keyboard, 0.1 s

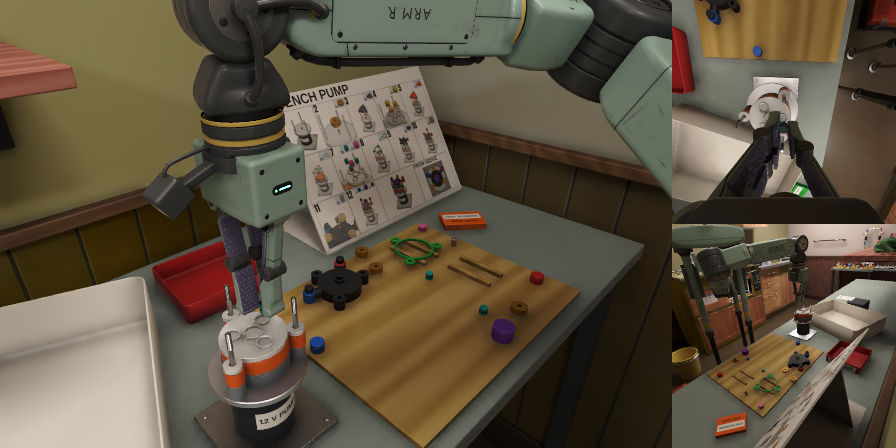R -73 262 352, 0 100 0, 70 0 -71, 9. Base. Camera 1237, -1 47 88, 100 2 0

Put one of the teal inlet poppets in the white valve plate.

> f5 x9
